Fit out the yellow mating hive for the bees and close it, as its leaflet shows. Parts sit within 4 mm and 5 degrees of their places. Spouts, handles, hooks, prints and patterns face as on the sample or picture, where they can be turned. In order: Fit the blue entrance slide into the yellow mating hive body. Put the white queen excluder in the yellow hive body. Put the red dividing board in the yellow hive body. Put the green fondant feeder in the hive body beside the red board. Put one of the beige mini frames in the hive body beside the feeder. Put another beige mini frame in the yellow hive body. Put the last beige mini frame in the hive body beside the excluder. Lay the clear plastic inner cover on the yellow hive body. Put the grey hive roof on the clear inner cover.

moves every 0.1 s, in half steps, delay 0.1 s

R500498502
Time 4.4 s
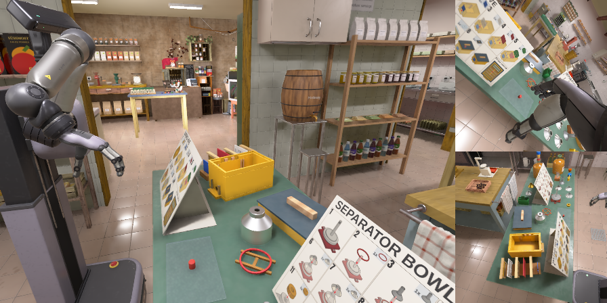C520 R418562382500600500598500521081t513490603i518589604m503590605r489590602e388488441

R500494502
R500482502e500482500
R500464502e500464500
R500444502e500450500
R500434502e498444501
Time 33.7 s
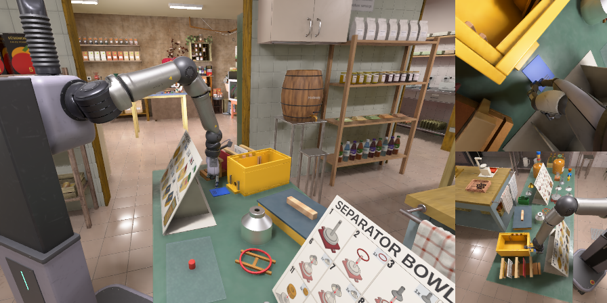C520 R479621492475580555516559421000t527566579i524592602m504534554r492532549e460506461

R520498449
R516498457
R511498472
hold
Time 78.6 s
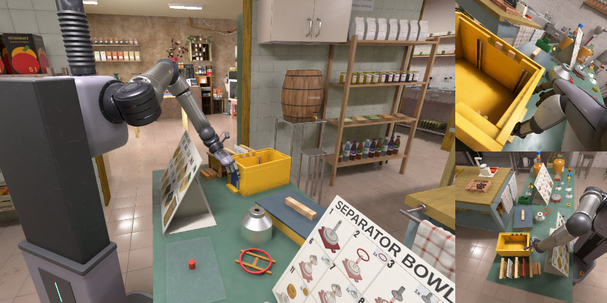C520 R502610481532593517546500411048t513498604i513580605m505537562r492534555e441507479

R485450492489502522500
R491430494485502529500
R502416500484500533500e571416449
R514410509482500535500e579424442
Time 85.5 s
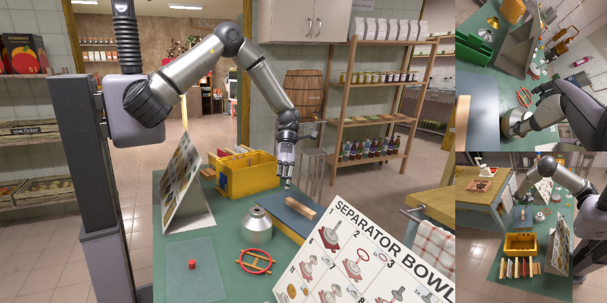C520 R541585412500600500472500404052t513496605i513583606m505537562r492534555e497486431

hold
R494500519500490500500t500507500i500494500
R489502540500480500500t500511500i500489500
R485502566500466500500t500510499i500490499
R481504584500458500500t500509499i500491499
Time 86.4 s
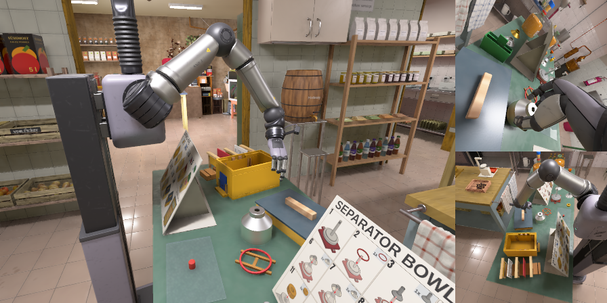C520 R538586428500600500501500400023t513514605i513563605m505537562r492534555e490485441

R477506599500448498500t499509500i500495500e484496515
R477506599500448498500t500499500e489500514
R477506599500448500500t501504499i501493499m500500499r500500499e493502511
R477506599500448500500t500502500i500498500m499500500r499500500e498506508
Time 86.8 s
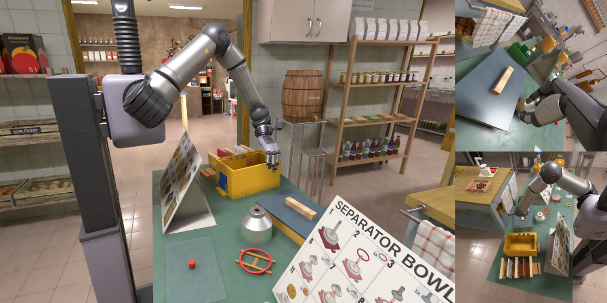C520 R534587443501600499529499404009t512523605i513554605m505537562r492534555e487484444

R477508599500448500500t500503499i500498499m500500499r499500500e500508510
R477508599500448500500t500506499i500496499m500500498r500500498e504512507
R477506599500450500500t500501500i500501500m500500501r501500500e509516506
R479506598500450498500t500503499i500497499m500500499r501500499e508518508
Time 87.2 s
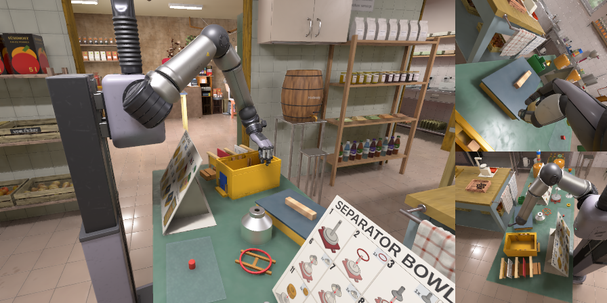C520 R531589459501600499556499417004t513526604i513549604m505537561r491534555e487485446

R479506598502448499500t500499501i500504501m500500501r500500502e511520507
R479506598502448500500r500500501e515524506
R477506599500448500500e517528508
R477506599500448500500e516532510
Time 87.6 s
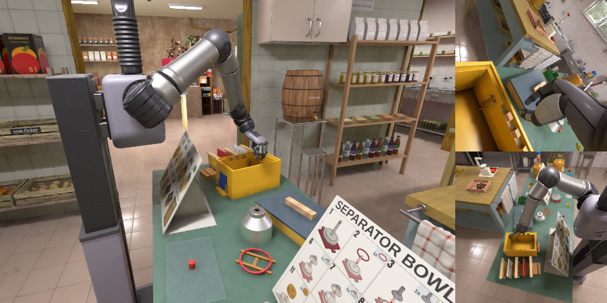C520 R528590475501600499577499436004t513527604i513551605m505537562r492534555e489488447

R477508599500448500500e514534511
R477506597500448500500e514536511
R477506597500448498500e513538513
R477506597502450499500e513540513
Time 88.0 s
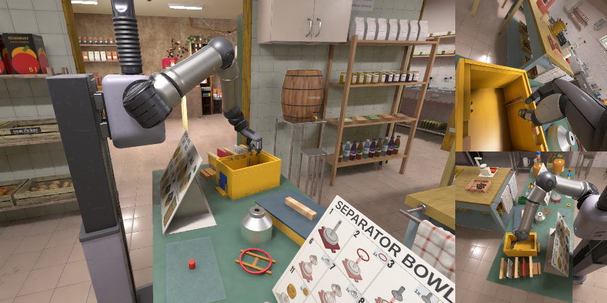C520 R525591491501600499592499461005t513526605i514552605m505537562r492534555e491494449

R477506597502450499500e513544515
R477506597500448500500e506542520
R477508597500448500500e506546518
R477510597500448500500e504550519
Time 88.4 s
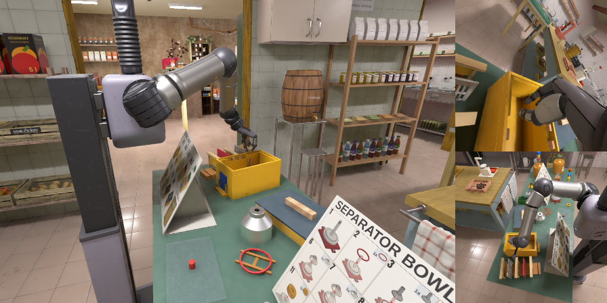C520 R521592507502600500599498488005t513526605i514552605m505537562r492534555e493501451

R477512597500448500500e506560520
R477512597500448498500e502560519
R475512599502448499500e500564518
R478512595502450499500e495566521
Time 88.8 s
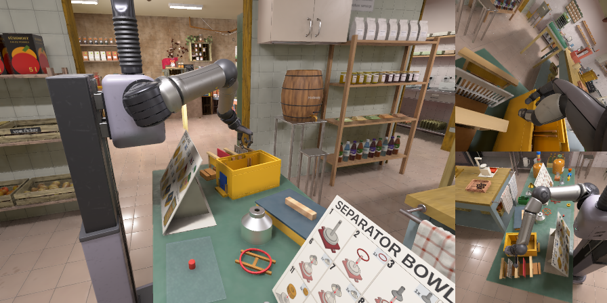C520 R518594523502600499598498517005t513526605i514552605m505537562r492534555e494510455

R481512584502456500500e494564519
R485510566500464500500e492556517
R490508541e494538507
R493504521
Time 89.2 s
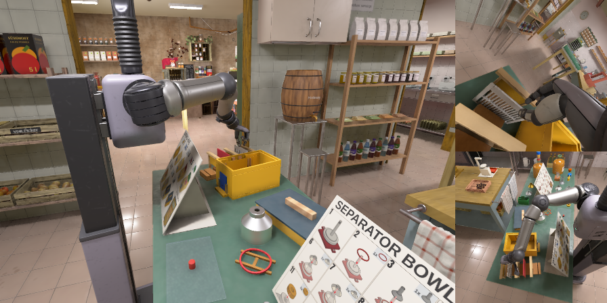C520 R515596537502600500591498542005t513527605i514552605m505537562r492534555e493520458

hold
hold
hold
hold
hold
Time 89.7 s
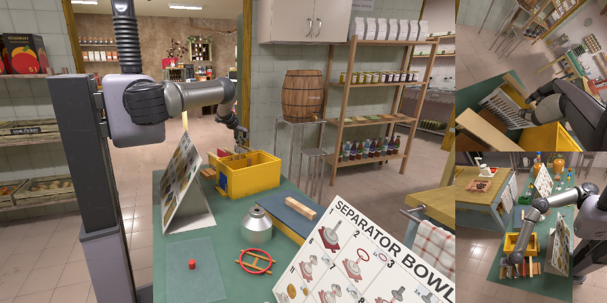C520 R514597539502600500589498546005t513527605i514552605m505537562r492534555e492523459

hold
R500498498
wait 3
R498510500500498500500
R498518501502498499500t500505500i500496500
R498528501t500506500i500495500
R498530501i500495500
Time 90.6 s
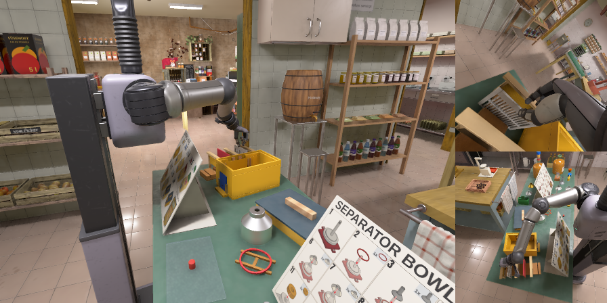C520 R514598539502600501589498546004t513527605i513551606m505537562r492534555e492523459

R498522500t500505500i501495500
R498512500t500505500i501495500
Rt500502499i500497499
Rt500505498i500493497m500500499r500500499
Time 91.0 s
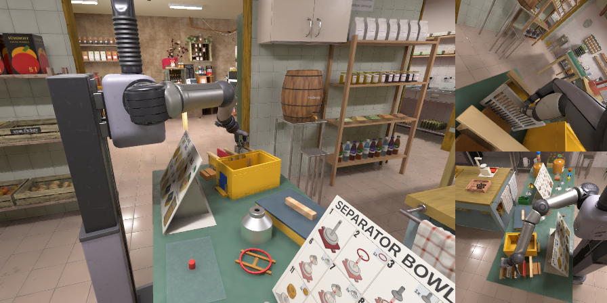C520 R514602540503600502588497546000t513533605i514547606m505537562r492534555e491525459

Rt500506497i501492496m500500497r500500497
Rt501508497i501495497
R500490500m500500497r500500498
R500464500m500500497r500500498
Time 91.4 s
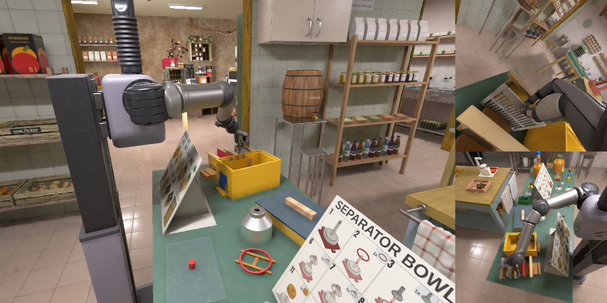C520 R514602540503600502588497547000t513533604i514545605m505537560r492534553e491526459

R497430493
R494400480t501506498i501493498m500500497r500500498e523428471
R492380465500502500500e529412455
R488370454m500500498r500501498e527404445
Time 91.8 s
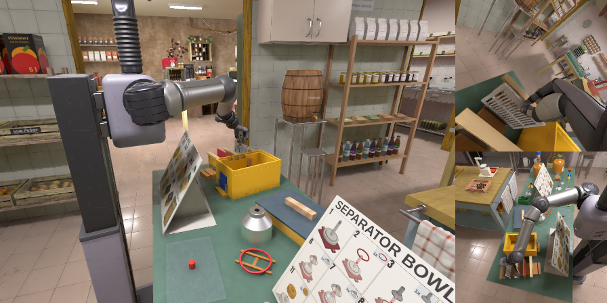C520 R514594539503600502589497546000t513534604i514546605m505537557r492534551e493519457

R486374445e522404439
R483388439500502500500e519412437
R479416423e518422430
R476448402499504498500e522434421
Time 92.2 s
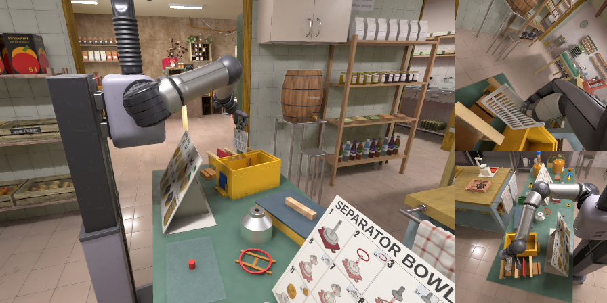C520 R513574531503600502589497546000t513533604i514546605m505537555r492535549e497504448

R470474380499504498500
R467490367500504498500
R467496361500504498500
R465498358500506498500e515462399
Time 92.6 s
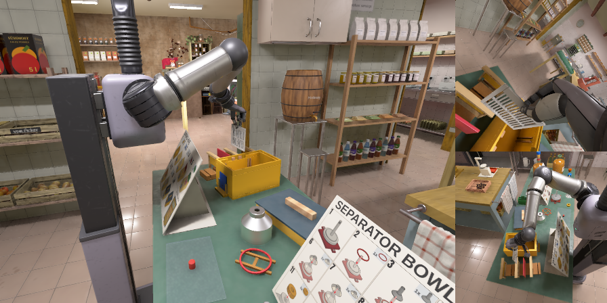C520 R508567514504600502590495544000t513533604i514546605m505537555r492535549e501494434

R467500361e511470400
R467500367500506498500e506478403
R472508389e504486421
R477520421e505500450
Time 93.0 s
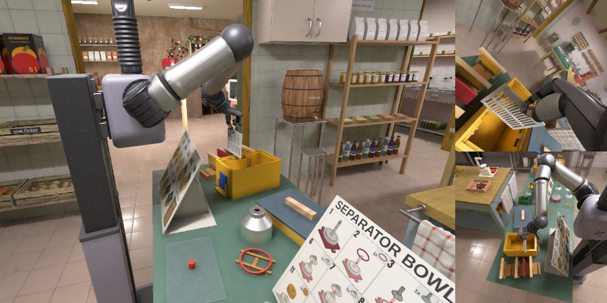C520 R503567491506600503591494542000t513533604i514546605m505537555r492535549e503488418

R486526454
R493520478
hold
hold
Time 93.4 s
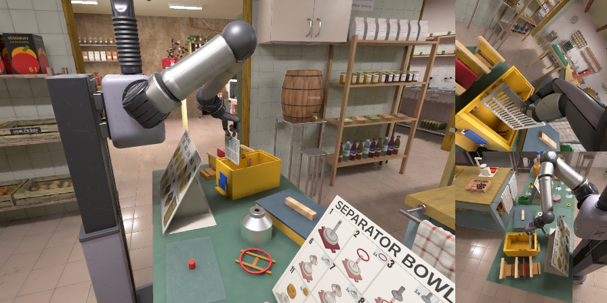C520 R501570481506600503591493541000t513533604i514546605m505537555r492535549e503488412

hold
hold
R498500501
hold
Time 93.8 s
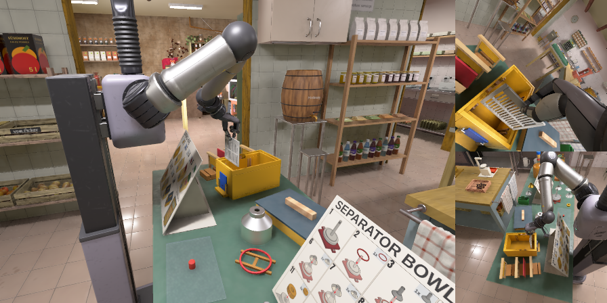C520 R501571481506600503591493541000t513533604i514546605m505537555r492535549e503488412

R498506501499500498500
R494518501497502497500
R494530499497502495500
R494538499
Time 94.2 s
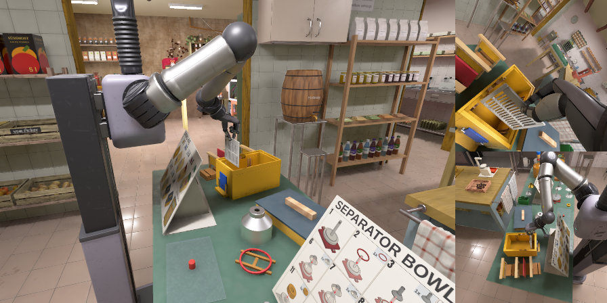C520 R500572481507600502591493540000t513533604i514546605m505537555r492535549e504488413

R496532501
R498520501
hold
hold
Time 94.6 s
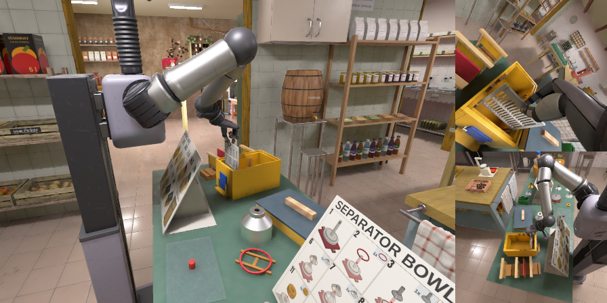C520 R500577480508600501591492540000t513533604i514546605m505537555r492535549e504491417

hold
hold
hold
hold
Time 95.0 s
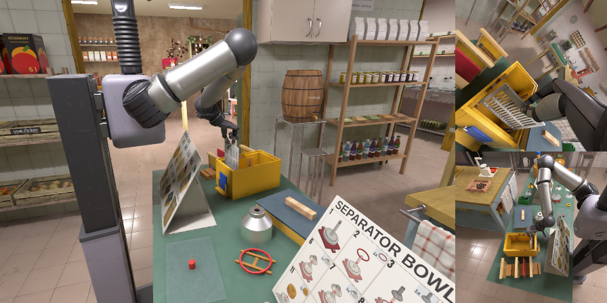C520 R500577481508600501591492540000t513533604i514546605m505537555r492535549e505491417

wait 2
R500500502
R500502500500498502500
R500504500
R500508500
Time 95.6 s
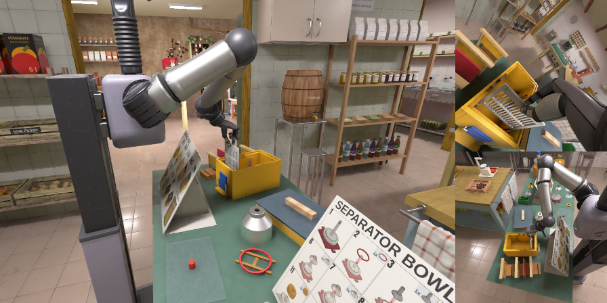C520 R500578481508600501591492540000t513533604i514546605m505537555r492535549e505491417

R498512500
R498512500
R498510501
hold
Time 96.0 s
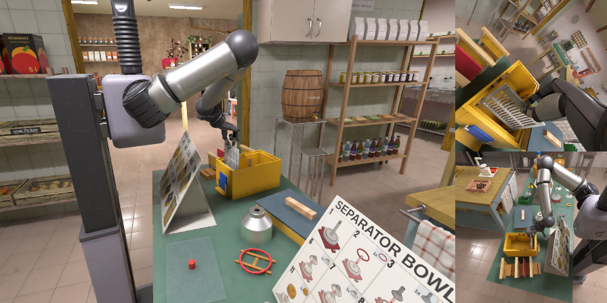C520 R500579480507600501591493541000t513533604i514546605m505537555r492535549e505492417

hold
hold
R498502500
R498522500499498504500
R500548500496498509500
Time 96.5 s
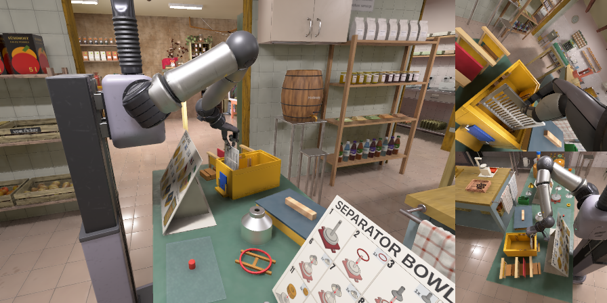C520 R500580480507600501591493541000t513533604i514546605m505537555r492535549e505493418

R500574502492500515500
R500592502490500518500
R500590502490500518500
R498580500492500517500t501504499i501494498
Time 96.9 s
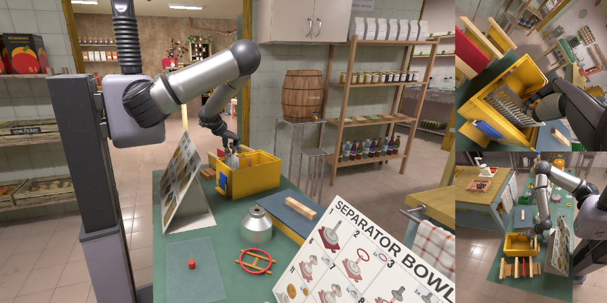C520 R500590480501600498591500541000t513533604i514546605m505537555r492535549e508499421

R498554500t500501500i500498500e512542509
R498530500t500499500i500501500
R500512502t500499500i500502500
R503504503t500498499i500504499
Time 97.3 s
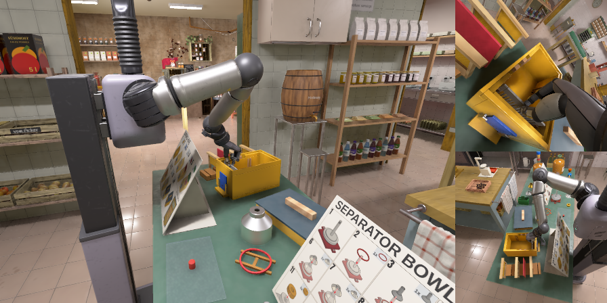C520 R500601480493600494591508541000t513532605i513546606m505537555r492535549e510506423

Rt500497500i499505500
Rt500497500
hold
Ri500501500m500500502r500499503
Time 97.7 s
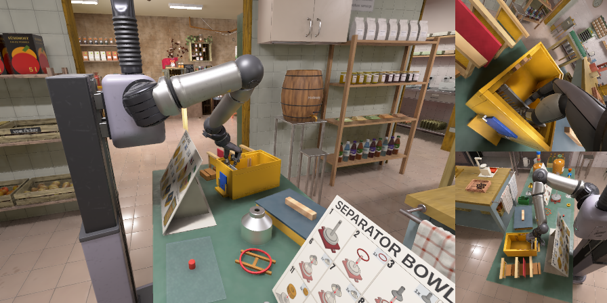C520 R500601481493600494591508541002t513529604i513551605m505537555r492535549e510506423

Rt500499500r500499504
Rm500500506r500499505
R498492501
R498482501m500500504r500500502
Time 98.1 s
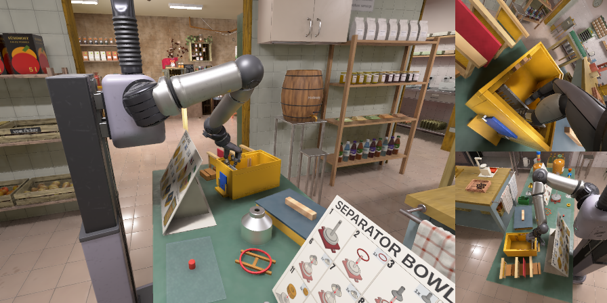C520 R500601480493600494591508541004t513528604i513552605m505537558r492534553e510506423

R497466503t500498500i500501500r500500501
R496450507m500500502
R492448527500498498500m500500501r500500501
R487464556503498497500
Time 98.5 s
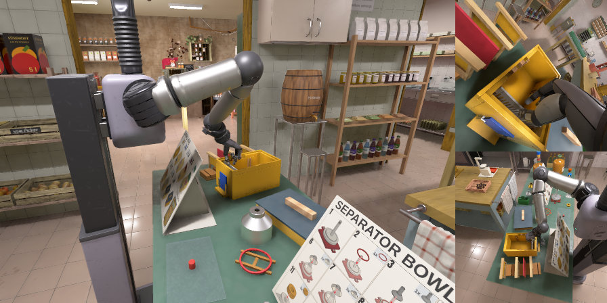C520 R500597481493600494591508541005t512526604i513552605m505537562r492534555e509503422

R480482588504496493500
R477494610506496491500
R472502621507496489500e472530596
R471510625509496490500
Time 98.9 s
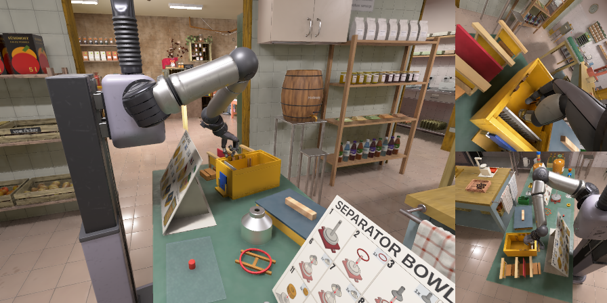C520 R498593492496600496590505543006t512526604i513553606m505537562r492534556e506502430

R469514626509496490500
R471518625509494490500
R473516615508494492500
R476514595506496493500
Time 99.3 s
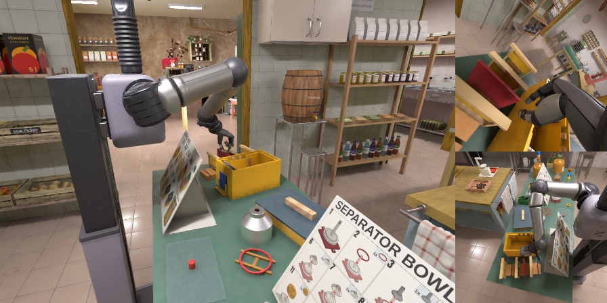C520 R494595512502600500589498545006t512526604i513553606m505537562r492534556e500508446

R483508566505498495500
R489504537
hold
hold
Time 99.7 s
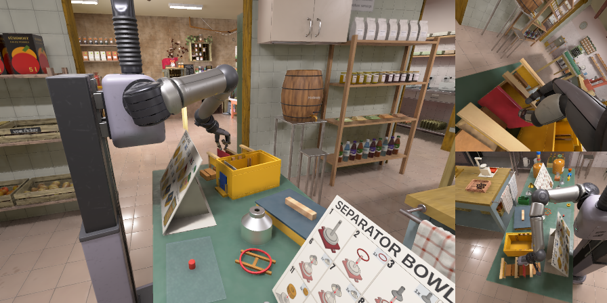C520 R491597525505600502589494546006t512526604i513553606m505537562r492534556e494513455

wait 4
R500500498
hold
hold
hold
R500508500500500498500e502512500
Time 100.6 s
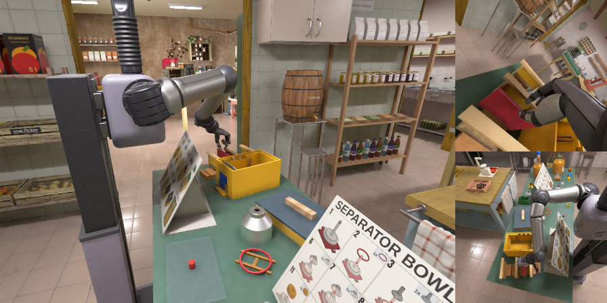C520 R491597526505600503588494546006t512526604i513553606m505537562r492534556e494513455

R502518500t500504500i500495500e501518502
R502526500t500505500e504526501
R500530500500500498500i500494500e503532503
R498522500t500504500i501494500
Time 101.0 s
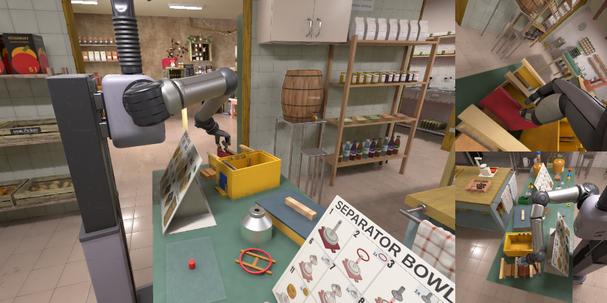C520 R492599526506600503588493546002t512529604i513549606m505537562r492534556e494515455

R498512500t500504500i501494499
Rt500501500i500496499
Rt501505498i501493497m500500499r500500499
Rt501507497i501492497m500500497r500500497
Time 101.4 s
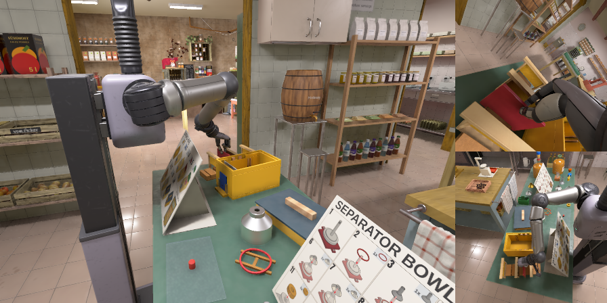C520 R492602526507600503588493546000t512530605i514546606m505537562r492534556e495518456

Rt501509497i501492497
R500488500m500500497
R500462500t501508498m500500497r500500498
R505426497r500500498
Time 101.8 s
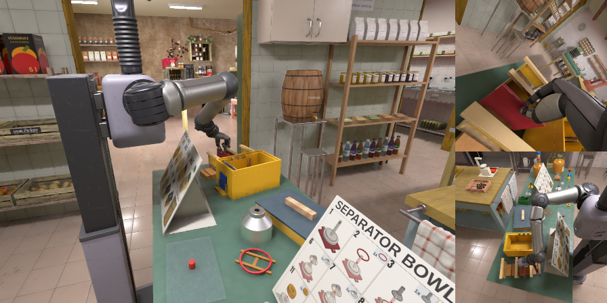C520 R492601526507600503588493546000t513531604i514545606m505537559r492534553e495518456

R511394490e514434466
R518372484m500500497r500500498e517424455
R523362479500502500500e517420444
R531370472e518428441
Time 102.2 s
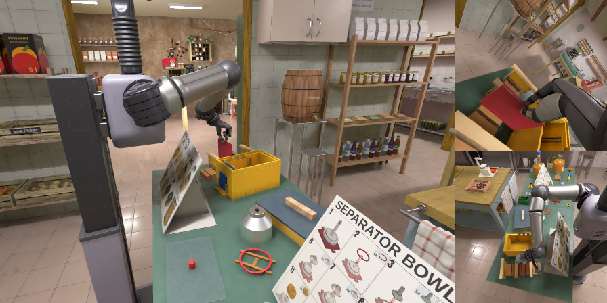C520 R494585524507600503588492546000t513531604i514545606m505537556r492534550e496509451

R539394466m500501499r500501499
R556426452500502500500
R577460436500504500500
R597482420500506500500r499501499e538488406
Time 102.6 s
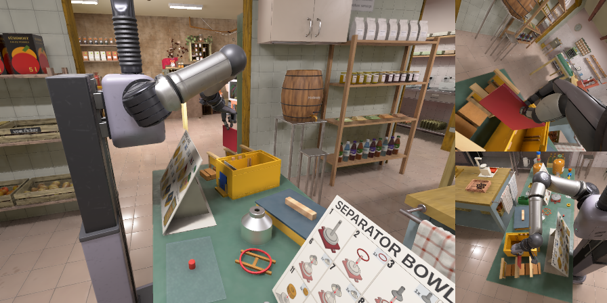C520 R501569518507600504589492545000t513531604i514545606m505538554r492535549e500499441

R607494412500506502500e540498398
R610498408498506501500e534500397
R605498411e527502402
R587506426498504500500e521508421
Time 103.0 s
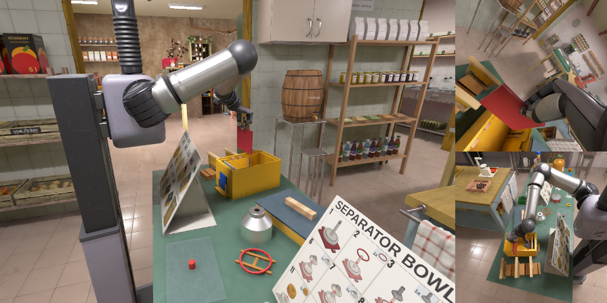C520 R518568504506600503590493542000t513531604i514545606m505538554r491536548e506497425

R562520447
R536526467
R518520486500502500500
hold
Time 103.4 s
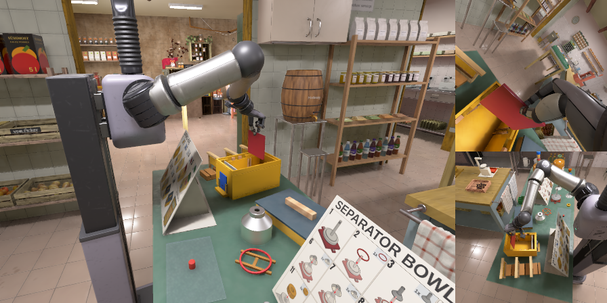C520 R528570496506600502591493541000t513531604i514545606m505538554r491536548e509499415

hold
hold
hold
hold
